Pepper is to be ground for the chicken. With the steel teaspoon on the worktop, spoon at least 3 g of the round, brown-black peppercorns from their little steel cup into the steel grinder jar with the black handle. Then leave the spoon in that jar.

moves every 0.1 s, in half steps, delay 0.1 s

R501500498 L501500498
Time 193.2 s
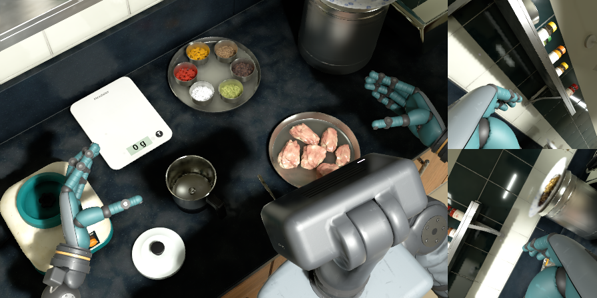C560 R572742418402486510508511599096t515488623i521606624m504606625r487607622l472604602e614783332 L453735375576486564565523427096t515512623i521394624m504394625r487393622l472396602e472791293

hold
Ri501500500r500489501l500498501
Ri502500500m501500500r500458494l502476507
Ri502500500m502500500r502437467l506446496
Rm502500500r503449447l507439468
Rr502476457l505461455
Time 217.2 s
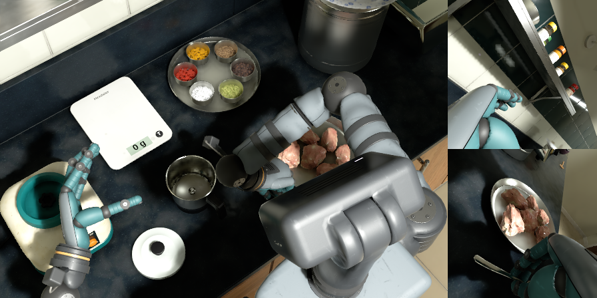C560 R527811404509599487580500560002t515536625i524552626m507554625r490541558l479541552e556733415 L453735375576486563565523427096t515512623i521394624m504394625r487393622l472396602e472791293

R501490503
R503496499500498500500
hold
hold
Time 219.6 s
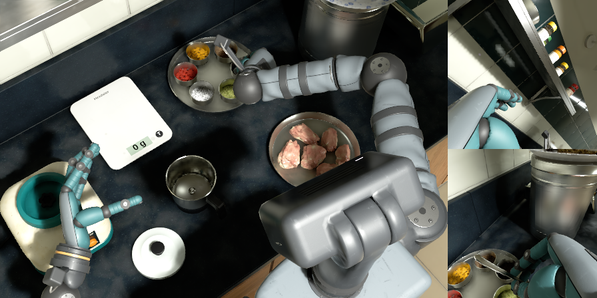C560 R511785473458578546574501567002t516537624i525553626m507554625r490542558l479541552e574728419 L453735375576486564565523427096t515512623i521394624m504394625r487393622l472396602e472790293

R499510554524500528500e512554499
R502516548524502528500e509556496
R502522539524500528500e506562494
R501526532524500528500e510582485
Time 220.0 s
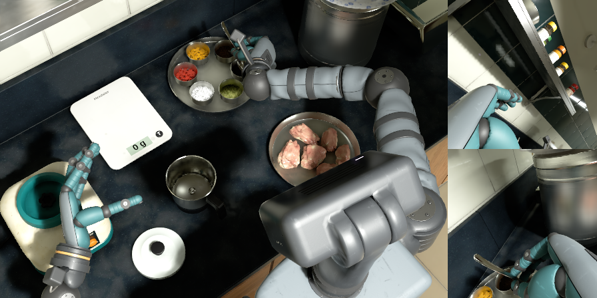C560 R510787486444559558574504567002t516537624i525553626m507554625r490542558l479541552e577740418 L453735375576486563565523427096t515512623i521394624m504394625r487393622l472396602e472791293

R501524528521500525500e509598475
R508522524517500520500e502592471
R507518517512500515500e496568473
R505512507508500511500e494544481
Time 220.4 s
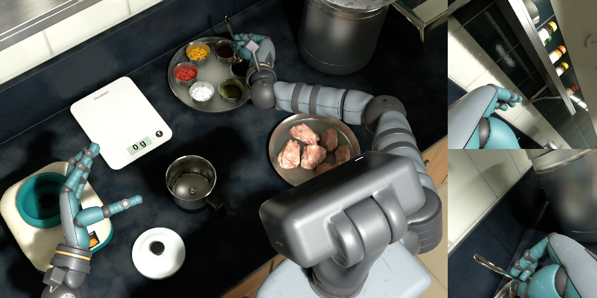C560 R510791493435540564572507569002t516537624i525553626m507554625r490542558l479541552e579757412 L453735375576486564565523427096t515512623i521394624m504394625r487393622l472396602e472791293

R504506502504502505500
Rt502508498i498494498
hold
hold
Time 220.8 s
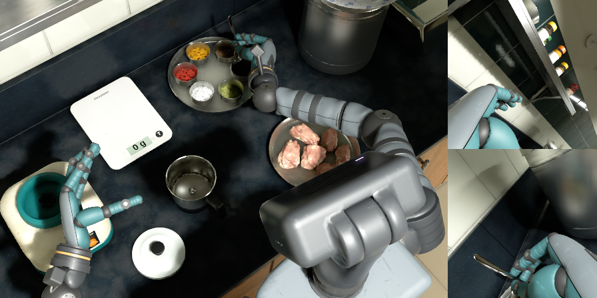C560 R510792494434537566573507568002t516537625i524553626m507554625r490542558l479541552e578760411 L453735375576486563565523427096t515512623i521394624m504394625r487393622l472396602e472791293

hold
hold
R500496496
R498496495
hold
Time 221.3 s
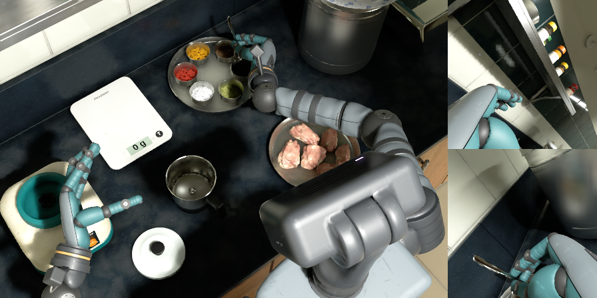C560 R510792493434537566573507568002t516536625i524552626m507554625r490542558l479541552e578760411 L453735375576486563565523427096t515512623i521394624m504394625r487393622l472396602e472791293

hold
hold
R501506498
R503512499
R504524497
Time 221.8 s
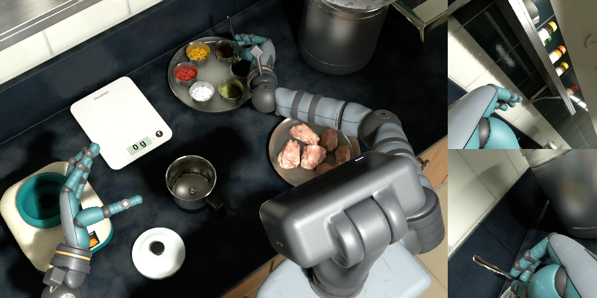C560 R510793493434537566573507568002t516536625i524552626m507554625r490542558l479541552e578761411 L453735375576486563565523427096t515512623i521394624m504394625r487393622l472396602e472791293

R502532496502498501500
R500534496500496500500
R502532496498494499500e493528483
R503522495499484497500e507522486
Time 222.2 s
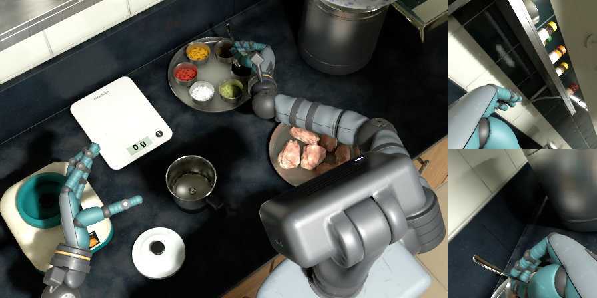C560 R510800493433537565571507570002t516536625i524552626m507554625r490542558l479541552e577766408 L453735375576486563565523427096t515512623i521394624m504394625r487393622l472396602e472791293

R502514492498476495500e523510492
R501502494497470494500e528498499
R499500493494466490500t502509497i498495498m499498499
R499498493495466488500e524486506
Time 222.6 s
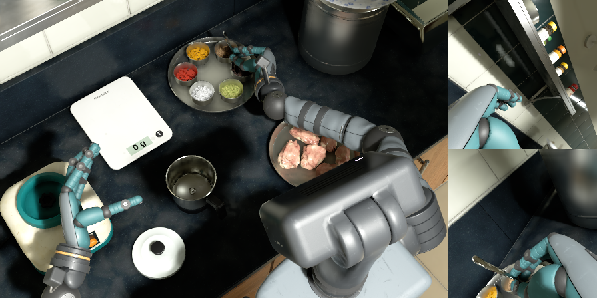C560 R509803492424541550557506582002t516536625i524552626m507554625r490542558l479541552e583766407 L453735375576486563565523427096t515512623i521394624m504394625r487393622l472396602e472791293

R498496495496466486500
R497498494495468484500
R498498495494470481500
R497498494496470478500
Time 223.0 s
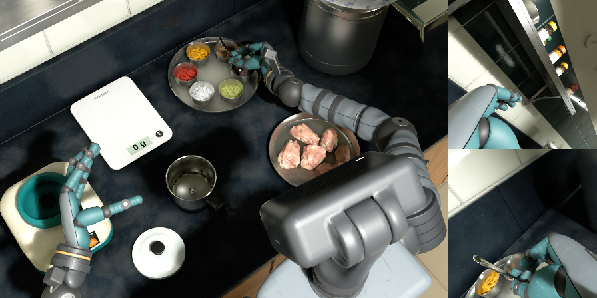C560 R508803490419552528535505593002t516537624i524553626m506554625r490542558l479541552e587759411 L453735375576486563565523427096t515512623i521394624m504394625r487393622l472396602e472791293

R498498495497472476500
R496500495498474474500
R494502494499476472500
R495502493501476473500
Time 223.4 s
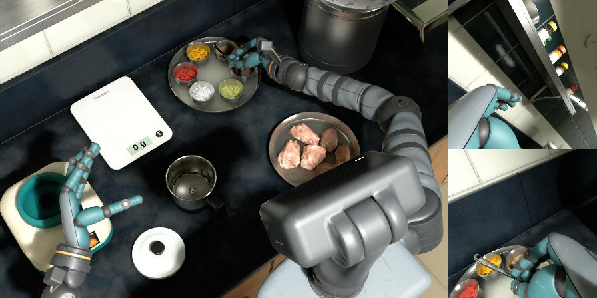C560 R507804489426567511516502599002t516537624i524553626m506554625r490542558l479541552e583748416 L453735375576486564565523427096t515512623i521394624m504394625r487393622l472396602e472791293

R497504492502478471500
R497504492502480470500
R496506491502482470500t501508498
R496506491502484470500
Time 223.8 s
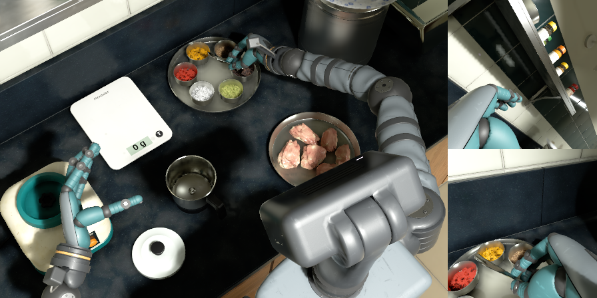C560 R507806488444583500499498600002t516537624i524553626m506554625r490542558l479541552e576739418 L453735375576486563565523427096t515512623i521394624m504394625r487393622l472396602e472791293

R497508492504488471500
R499506493504492475500
R498506495504498480500
R497502494504500484500
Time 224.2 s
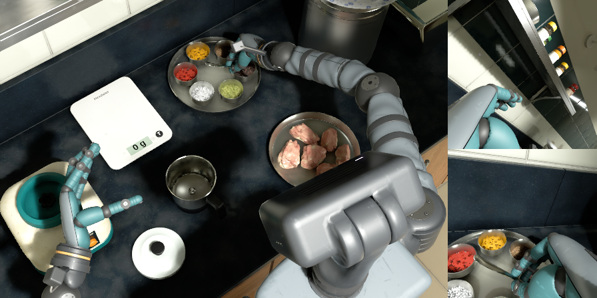C560 R507807488459591499492497600002t515537625i524553626m506554625r490542558l479541552e571738418 L453735375576486563565523427096t515512623i521394624m504394625r487393622l472396602e472791293

R496498495504500484500
R492496494504500480500
R490498493507500474500
R489496492508500472500
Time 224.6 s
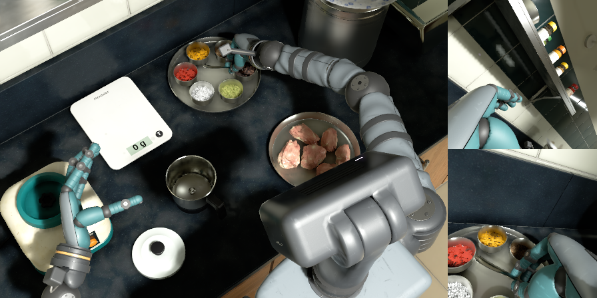C560 R506808487472596502491495599002t515537625i524553626m506554625r490542558l479541552e565737417 L453735375576486563565523427096t515512623i521394624m504394625r487393622l472396602e472791293

R488492493507500474500
R488490496506500476500
R489490494506500476500t500508497i499495498
R488486489506500476500
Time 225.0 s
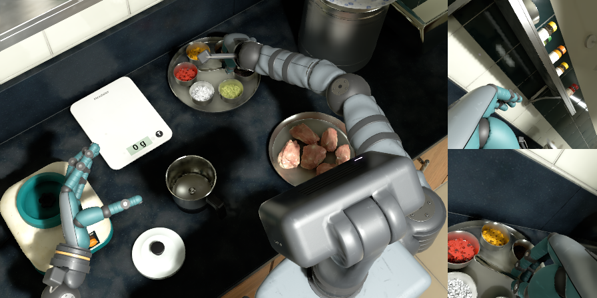C560 R503807488492599507490492599002t515537625i524553626m506554625r490542558l479541552e555737415 L453735375576486563565523427096t515512623i521394624m504394625r487393622l472396602e472791293

R487478482504500480500
R483470464504498484500
R481464442504496488500
R478460425502494492500e519460508
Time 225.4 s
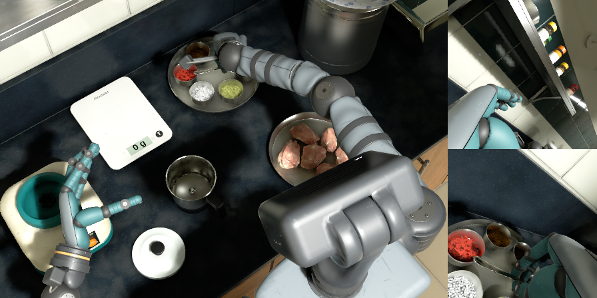C560 R499801480507599511487490599002t514537624i524552626m506555625r490542558l479541552e552731414 L453735375576486563565523427096t515512623i521394624m504394625r487393622l472396602e472791293

R474458412500494496500e522466505
R471456405498494499500e512466502
R471456405498494499500e502462496
R469460404498494499500e490466493
